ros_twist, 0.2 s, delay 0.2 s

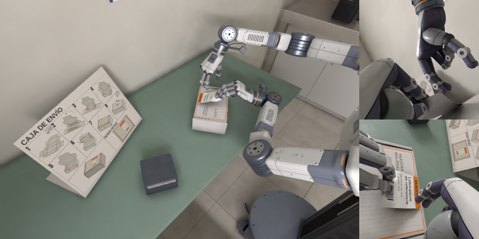R 661 -107 137, -3 -10 -99, 24 97 -11, 68, tips 16 5 124, 24 88 126, 6 88 126, -9 40 66, -22 39 59. L 593 -66 133, 83 34 -45, -43 -14 -89, 0, tips 15 -39 124, 22 -49 125, 4 -51 126, -12 -46 121, -28 -49 109. Base. Camera 353 644 764, 36 -56 -75, -84 -54 0

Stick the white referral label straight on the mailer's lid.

right_twist: {linear: {x: -0.026, y: 0.049, z: -0.088}, angular: {x: 0.00, y: 0.00, z: 0.01}}
right_gripper: {position: 0.068}
right_thumb: {thumb_x: 0.000, thumb_y: 0.000, thumb_z: 0.000}
right_index: {index_x: 0.000, index_y: 0.000, index_z: 0.000}
right_middle: {middle_x: 0.000, middle_y: 0.000, middle_z: 0.000}
right_ring: {ring_x: 0.000, ring_y: 0.000, ring_z: 0.000}
right_little: {little_x: 0.000, little_y: 0.000, little_z: 0.000}
left_twist: {linear: {x: -0.012, y: -0.005, z: -0.052}, angular: {x: -0.11, y: 0.24, z: 0.00}}
left_gripper: {position: 0.000}
left_thumb: {thumb_x: 0.000, thumb_y: 0.000, thumb_z: 0.000}
left_index: {index_x: 0.000, index_y: 0.000, index_z: 0.000}
left_middle: {middle_x: 0.000, middle_y: 0.000, middle_z: 0.000}
left_ring: {ring_x: 0.000, ring_y: 0.000, ring_z: 0.000}
left_little: {little_x: 0.000, little_y: 0.000, little_z: 0.000}
cmd_vel: {linear: {x: 0.000, y: 0.000}, angular: {z: 0.00}}
